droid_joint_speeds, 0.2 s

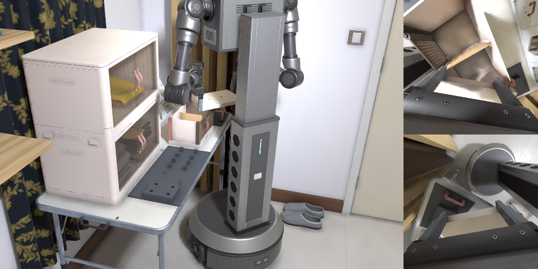R joints -21 3 -27 125 23 -101 -88, 242 -122 180, -1 20 -98, -100 -3 0, 110. L joints -18 21 -41 128 6 -100 131, 214 167 174, 4 2 -100, 100 3 4, 107. Torso joints 919. Base. Camera -1610 1104 1006, 79 -43 -44, -47 -88 2

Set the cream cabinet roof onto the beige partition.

[0.00, 0.00, -0.01, 0.01, 0.00, 0.00, 0.01, 0.00, 0.00, 0.01, -0.01, 0.00, 0.00, 0.00, 0.01, 0.03, 0.000, 0.004, 0.000, 0.10]
